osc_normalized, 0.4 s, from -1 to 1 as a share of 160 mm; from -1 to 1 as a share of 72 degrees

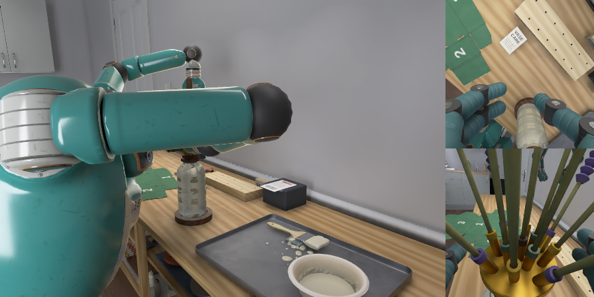R 306 278 258, -12 98 -19, 98 15 15, 120, tips 0 -68 145, 12 71 147, -12 67 147. L 352 509 323, -1 0 -100, 92 -40 -1, 30, tips 0 24 146, 12 -22 147, -12 -23 147. Base. Camera 211 -711 447, 20 96 -21, 98 -21 -3

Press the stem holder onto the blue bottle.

[0.036, -0.316, 0.061, 0.000, 0.000, 0.000, -0.88, 0.000, 0.000, 0.000, 0.000, -0.014, 0.001, 0.000, 0.000, 0.000, 0.000, 0.000, 0.000, 0.000, 0.000, 0.000, 0.53, 0.000, 0.000, 0.000, 0.000, 0.000, 0.000, 0.000, 0.000, 0.000, 0.000, 0.000, 0.000]
